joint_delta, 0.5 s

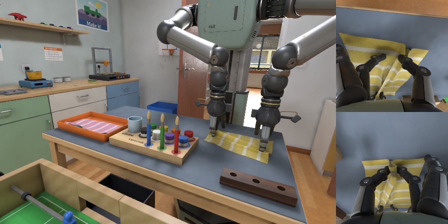R joints 69 -9 -109 75 -69 -15 -14, 389 112 20, -2 1 -100, -99 -15 2, 1, tips 0 -10 146, 23 77 145, 0 8 148, -23 87 141. L joints 73 56 -114 109 -55 -23 -32, 396 302 22, 3 1 -100, 99 17 3, 27, tips 0 23 145, 23 -102 130, 0 -21 147, -23 -101 131. Torso joints 848. Base. Camera 1081 367 318, -77 -56 -29, -60 80 2

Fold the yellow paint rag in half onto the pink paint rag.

R500501499500501500500499t500518491i500500500m500472484r500500500 L517511509526470505521501t500501500i500498499m500500500r500498498 B500500500
